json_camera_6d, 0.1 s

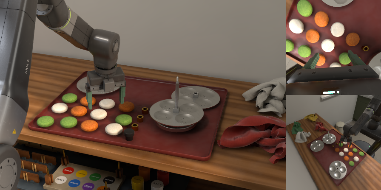R -122 24 1293, -5 78 62, 94 -17 29, 96. Base. Camera 702, -1 -88 -47
{"arm": {"position": [-0.122, 0.024, 1.293], "rotation": [-0.327, -0.601, 0.729, 0.943, -0.165, 0.287], "gripper": 0.096}, "base": [0.000, 0.000, 0.000]}

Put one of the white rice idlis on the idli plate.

{"arm": {"position": [-0.148, 0.025, 1.312], "rotation": [-0.441, -0.518, 0.733, 0.896, -0.213, 0.389], "gripper": 0.096}, "base": [0.000, 0.000, 0.000]}
